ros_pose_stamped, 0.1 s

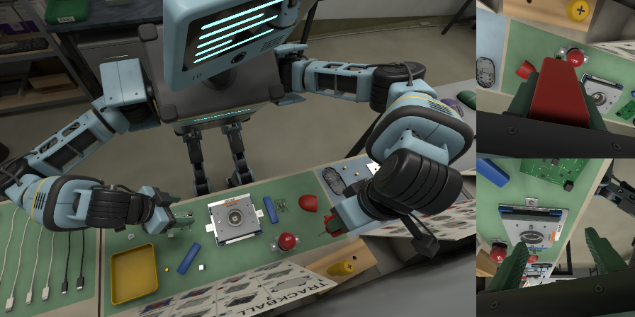R 403 -178 119, -10 57 -81, -94 -31 -11, 72. L 576 161 255, -3 -1 -100, 8 -100 1, 42. Base. Camera 639 -105 727, -50 17 -85, 29 96 3
right_pose: {position: {x: 0.4028, y: -0.1783, z: 0.1193}, orientation: {x: -0.780, y: 0.545, z: 0.214, w: 0.219}}
right_gripper: {position: 0.0717}
left_pose: {position: {x: 0.5764, y: 0.1615, z: 0.2545}, orientation: {x: 0.999, y: 0.041, z: -0.016, w: 0.006}}
left_gripper: {position: 0.0418}
base: {forward: 0.0000, left: 0.0000, turn_left: 0.000}

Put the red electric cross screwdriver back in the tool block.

right_pose: {position: {x: 0.3960, y: -0.1872, z: 0.1073}, orientation: {x: -0.816, y: 0.531, z: 0.160, w: 0.164}}
left_pose: {position: {x: 0.6028, y: 0.2039, z: 0.2575}, orientation: {x: 0.999, y: 0.049, z: -0.012, w: 0.004}}
left_gripper: {position: 0.0286}
base: {forward: 0.0001, left: -0.0001, turn_left: 0.000}
